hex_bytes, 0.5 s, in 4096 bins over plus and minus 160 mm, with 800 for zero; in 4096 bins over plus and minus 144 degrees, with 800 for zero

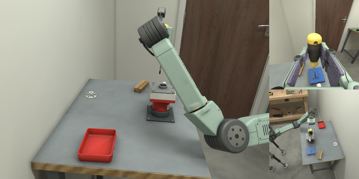R 118 171 848, 25 23 94, 97 0 -26, 32. Base. Camera 473, 2 43 90, 100 -4 0

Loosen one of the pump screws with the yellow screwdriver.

800800800800800800FFF602AA7800
